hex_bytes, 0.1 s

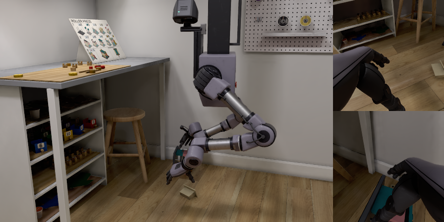R 92 788 2154, -50 86 10, 19 0 98, 96, tips 15 -12 123, 26 106 124, 5 106 125, -16 106 122, -40 102 103. L 68 733 1506, 19 91 38, 92 -3 -40, 96, tips 15 12 123, 26 -105 124, 5 -106 125, -16 -106 122, -40 -102 103. Base. Camera 998, 0 24 97, 100 1 0

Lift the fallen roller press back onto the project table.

7EC804819800800800000800800800800800800800800800800800800800800800800800800800800800000800800800800800800800800800800800800800800800800800800
